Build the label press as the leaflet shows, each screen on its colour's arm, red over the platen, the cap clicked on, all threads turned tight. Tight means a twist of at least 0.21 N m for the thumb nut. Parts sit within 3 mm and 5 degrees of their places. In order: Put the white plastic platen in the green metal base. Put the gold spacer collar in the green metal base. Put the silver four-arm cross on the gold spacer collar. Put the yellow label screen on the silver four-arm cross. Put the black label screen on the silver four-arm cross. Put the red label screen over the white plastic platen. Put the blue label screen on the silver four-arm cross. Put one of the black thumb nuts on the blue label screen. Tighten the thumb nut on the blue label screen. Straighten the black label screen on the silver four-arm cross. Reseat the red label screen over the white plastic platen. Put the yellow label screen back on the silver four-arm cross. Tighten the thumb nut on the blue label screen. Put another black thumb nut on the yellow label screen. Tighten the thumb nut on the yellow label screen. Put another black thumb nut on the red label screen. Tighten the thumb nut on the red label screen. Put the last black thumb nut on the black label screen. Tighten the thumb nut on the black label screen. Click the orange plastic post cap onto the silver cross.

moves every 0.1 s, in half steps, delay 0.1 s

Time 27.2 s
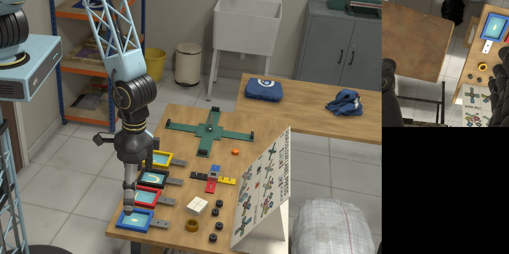C532 R475697490500600500503500600152t500408676i530590678m500590678r470590678e429527524

hold
B501500504
B504500515
B508500530
R504500505 B512500545
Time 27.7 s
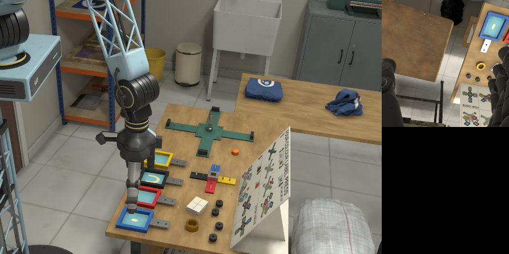C532 R478697493500600500500500600152t500408676i530590678m500590678r470590678e430527525

B516501556
B518501564
R501500502 B519501569
B519501570
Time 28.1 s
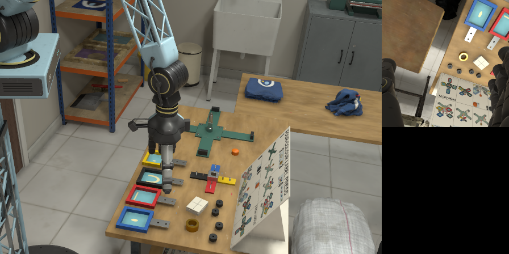C532 R496697517500600500484500599152t500408676i530590678m500590678r470590678e443527538

B518501568
B517501561
B514501552
B511501539
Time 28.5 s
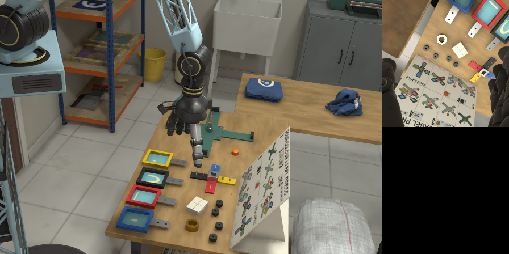C532 R512697546500600500465500594152t500408676i530590678m500590678r470590678e455527558

B507500525
R497500497
R498500494
hold
